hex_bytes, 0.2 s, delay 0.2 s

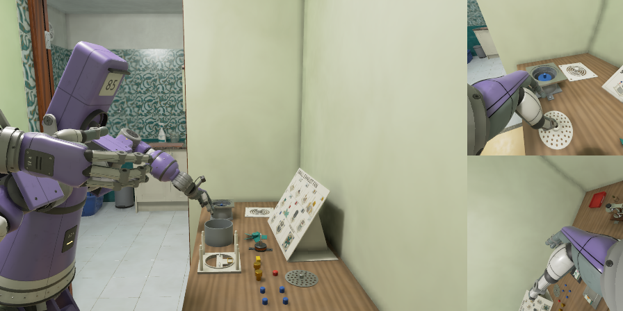R -180 76 554, 61 -2 79, 74 36 -56, 96, tips 15 -12 123, 21 106 124, 4 106 125, -13 107 122. L -104 509 1543, 52 85 0, -1 0 -100, 35, tips 15 -12 125, 15 -80 125, 6 -43 74, -10 -40 66. Base. Camera 1455, 0 16 99, 100 1 0

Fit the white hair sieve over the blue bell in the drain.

8008008008008008000008008008008008008008008008008008008007B98328507F87F57FFA50800800800800800800800800800800800800800800800
